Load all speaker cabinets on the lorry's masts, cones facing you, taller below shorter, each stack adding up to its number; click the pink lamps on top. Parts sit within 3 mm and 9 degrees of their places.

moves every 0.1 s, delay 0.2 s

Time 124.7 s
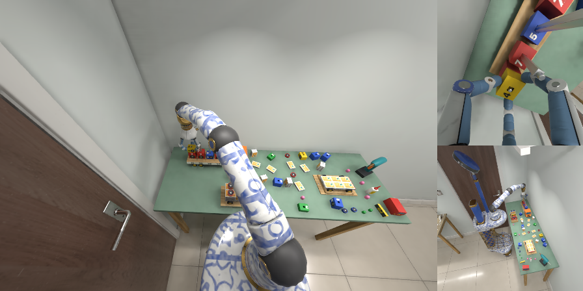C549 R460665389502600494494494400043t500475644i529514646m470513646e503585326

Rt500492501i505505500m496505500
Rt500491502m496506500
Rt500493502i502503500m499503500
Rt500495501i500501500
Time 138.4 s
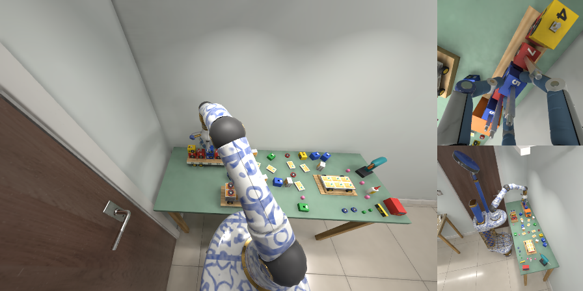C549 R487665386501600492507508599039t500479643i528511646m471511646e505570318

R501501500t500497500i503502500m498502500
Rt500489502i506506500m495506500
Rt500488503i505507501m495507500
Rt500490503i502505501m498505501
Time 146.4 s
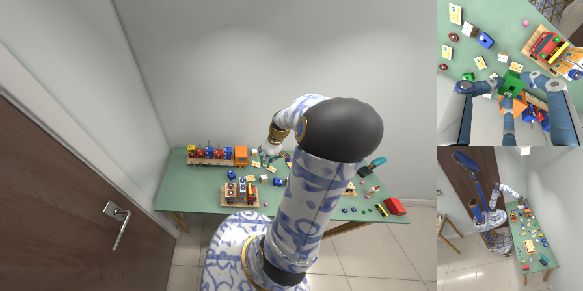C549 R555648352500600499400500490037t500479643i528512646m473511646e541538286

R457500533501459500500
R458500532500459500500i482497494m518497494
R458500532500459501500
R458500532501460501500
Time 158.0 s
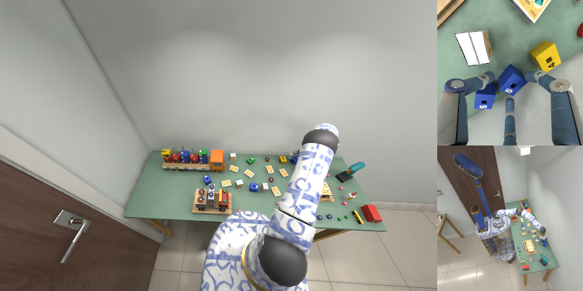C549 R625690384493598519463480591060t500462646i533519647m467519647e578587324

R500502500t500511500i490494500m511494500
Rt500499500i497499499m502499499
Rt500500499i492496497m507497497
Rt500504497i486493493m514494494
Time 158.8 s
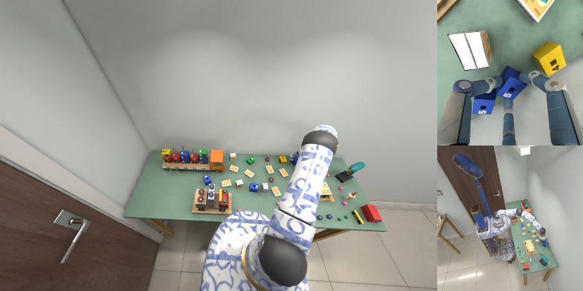C549 R625692384493598519463480591038t500477643i527510645m472512646e579588324

R500494500
R498484499
R494471498500498501500
R483457495499491501500i483497494
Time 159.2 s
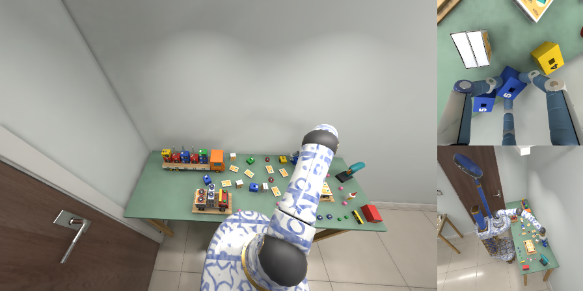C549 R625691384493598519463480591038t500477643i527510645m472512646e579587324

R468448491499483500500
R452443488500476500500e469450482
R440442486500470500500e465450477
R434442486499467500500
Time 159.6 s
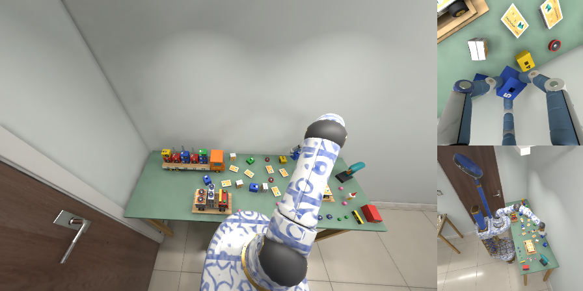C549 R615672381490598517448480583038t500477643i527510645m472512646e573574320

R433442487499466500500
R433447488498466501500
R432456490498465501500
R432469492499465501500
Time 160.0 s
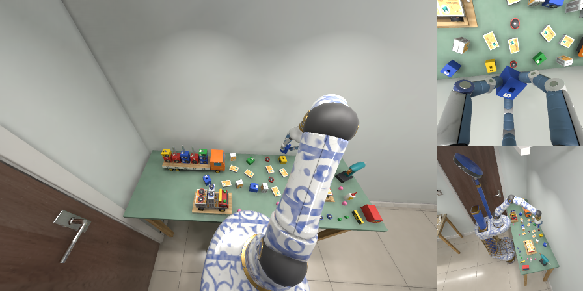C549 R588648376484598512416480550038t500477643i527510645m472512646e559554309

R433483493499466501500
R433494494499466500500
R433499496499466500500
R433500498499466501500
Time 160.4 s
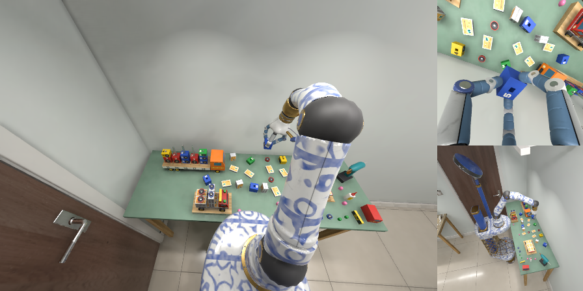C549 R560637372481598501402480504038t500477643i527510645m472512646e549545300

R434499499499466501500
R434499500500467500500e479504509
R434500501500467500500e477506511
R433500503500467501500e477510515
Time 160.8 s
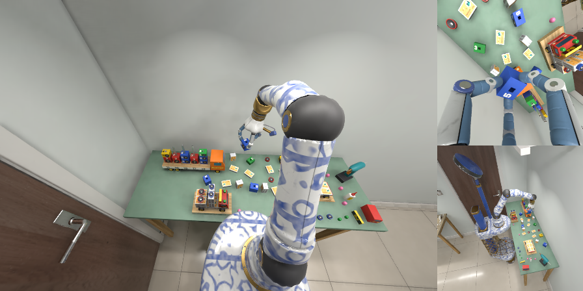C549 R532636371483598491412480456038t500477643i527510645m472512646e542545301

R435500505500467501500
R434500506500467501500
R434500506500467500500
R435500508500467500500i482498495
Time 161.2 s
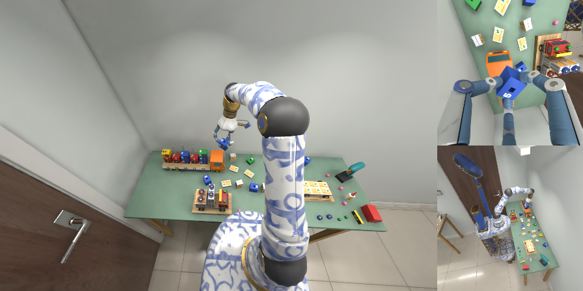C549 R504637373489598483444480420038t500477643i527510645m472512646e532549307

R435500509500467501500
R441501509501471501500
R451501508501476501500i482497494
R467500506500483500500m518496494
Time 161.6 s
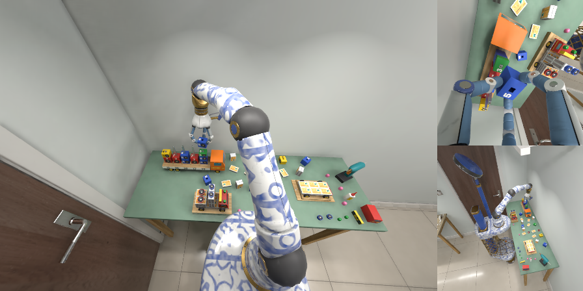C549 R476637376498598480488480403038t500477643i527510646m472512646e518562317

R483501504500491500500
R494503502t500502500
R499506500
R500507500
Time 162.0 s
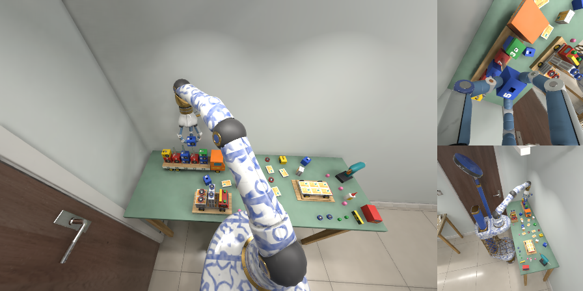C549 R465637378503598480509480402038t500477643i527510646m472512646e507575322

hold
hold
hold
hold
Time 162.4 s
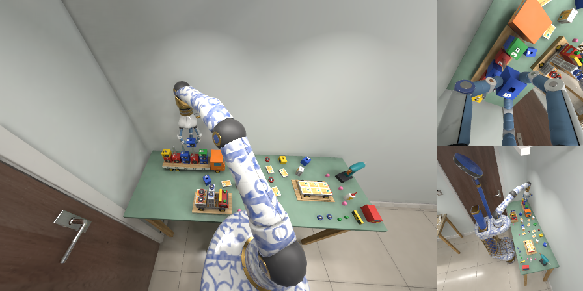C549 R464639378502598480509480402038t500477644i527510646m472512646e507575323

hold
R501501501500502501500
R501503502500505502500
R501504502499506501500
R501505501m518497494
R500506500
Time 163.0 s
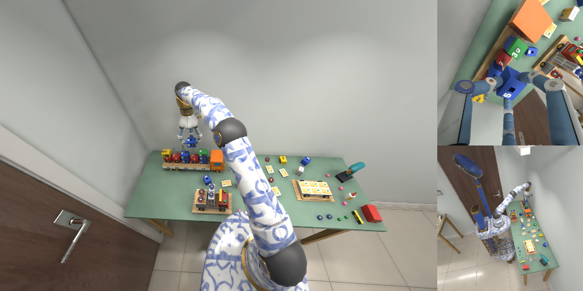C549 R464640379501598480507480402038t500477644i527510646m472512646e508575323

R500506500
R500505500t500502499
R500505500
R501505500
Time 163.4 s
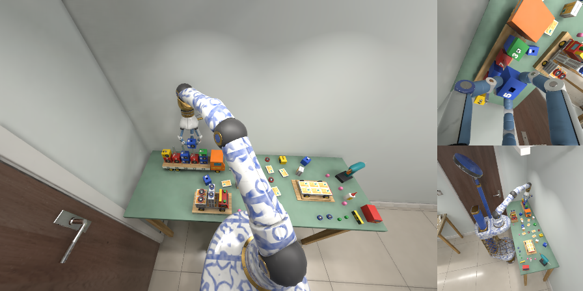C549 R464642379500598479503479402038t500477644i527510646m472512646e508576324

R501505500
R500505500
hold
R500499500
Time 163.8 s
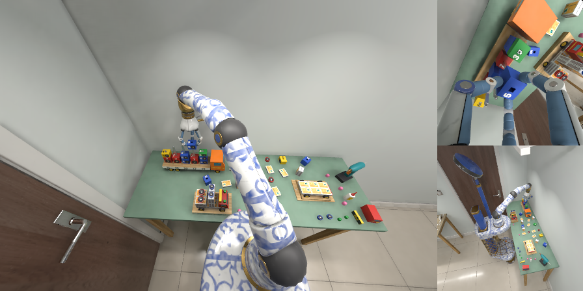C549 R465645379500598479503479402038t500477644i527510646m472512646e508576324

hold
hold
hold
hold
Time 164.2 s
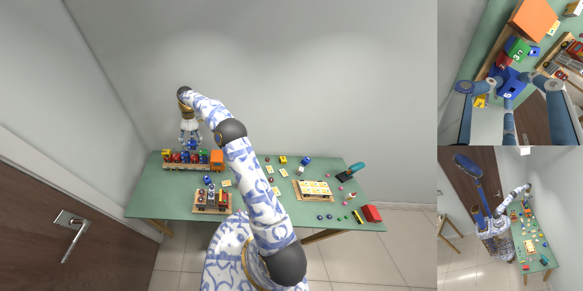C549 R464645379500598479503479402038t500477643i527510646m472512646e508576324

Ri482498493
hold
R500501500
R500502500
R501502500
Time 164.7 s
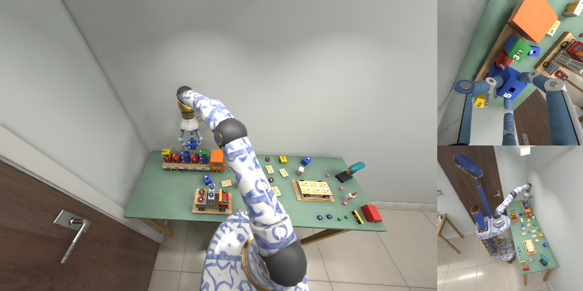C549 R464645379500598479503479402038t500477643i527510646m472512646e508576324

R501502500
Ri482498494
hold
hold
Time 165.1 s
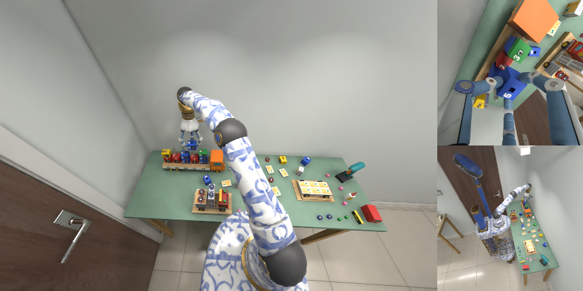C549 R465646379500598479503479402038t500478643i527510645m472512646e508576324

R500504500
R500510500i487497496m513496496
R500520500t500501500i495499499m505499499
R500526500t500499500i500501500m499500500
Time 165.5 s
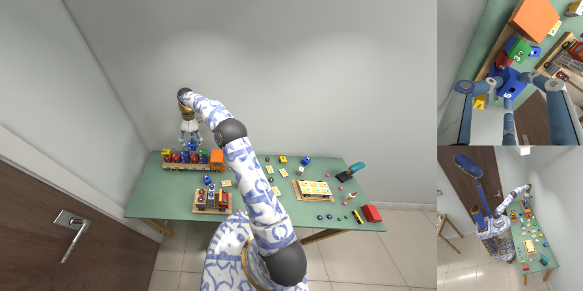C549 R464647379500598479503479402038t500478643i527510645m472512646e508577324

R500523500t500498500i501501500m499501500
R501515500t500500499i499500500m501500500
R501506499t500499500i500500499m501500500
Rt500496501i503502500m498502500
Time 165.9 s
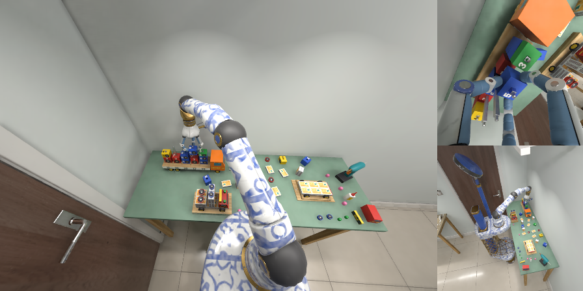C549 R464656379500598479503479402041t500476644i528511646m470512646e508579325

Rt500490502i506506500m496505500
Rt500490502i504507501m496507500
Rt500492502m499504500
Rm501501500
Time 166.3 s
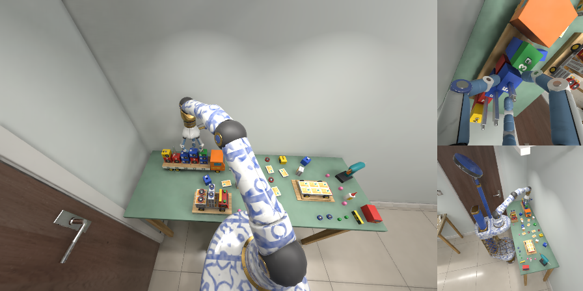C549 R465658379500598479503479402051t500470645i532514646m467516647e508579325

Rt500497501
Ri500501500m501500500
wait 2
R500495500
R500489500
R503479499501502501500
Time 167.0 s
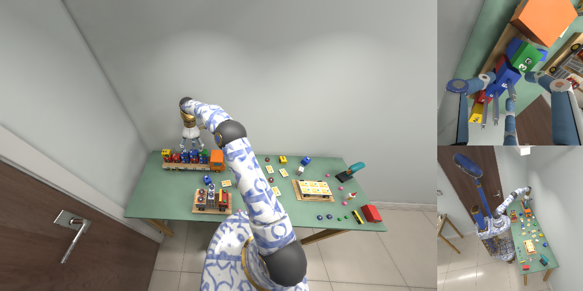C549 R465658379500598479503479402058t500463647i532519646m467519647e508579325

R510471498500505501500m501500500
R525474495500512501500
R540483493501519501500
R553491491501526501500
